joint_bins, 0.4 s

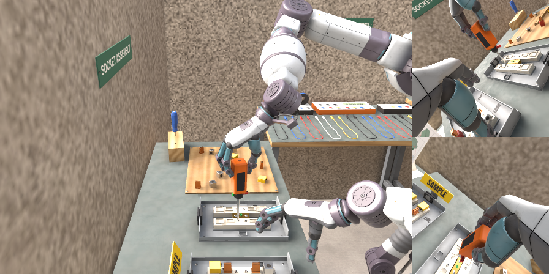R joints 128 12 -116 105 61 -62 92, 683 157 1074, 4 -4 -100, 98 21 3, 36, tips 20 30 153, 34 85 154, 10 87 154. L joints 62 89 -70 131 25 -26 50, 556 345 971, 32 -4 -95, -84 45 -30, 119, tips 21 14 152, 30 -130 154, 6 -130 154. Torso joints 515. Base. Camera 698 1068 1592, 9 -91 -41, -100 -9 -1

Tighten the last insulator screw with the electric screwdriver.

128 128 128 128 128 128 128 46 128 128 128 128 128 128 128 128 128 128 128 128 128 128 128 128 255 128 128 128 128 128 128 128 128 128 128 128 128 128
